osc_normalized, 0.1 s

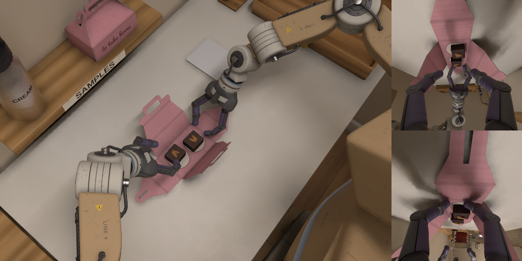R 485 -46 18, 8 56 -83, -100 6 -5, 26, tips 0 -22 146, 0 22 147. L 478 106 104, -1 -64 -77, 100 -2 0, 54, tips 0 36 146, 0 -35 146. Base. Camera 185 349 1003, 28 -34 -90, -75 -66 2

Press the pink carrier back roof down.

[0.000, 0.000, 0.000, 0.000, 0.000, 0.000, 0.42, 0.000, 0.000, 0.000, 0.000, 0.000, 0.000, -0.001, 0.004, -0.001, 0.000, 0.000, 0.000, 0.14, 0.000, 0.000, 0.000, 0.000, 0.000, 0.000, 0.000, 0.000, 0.000]
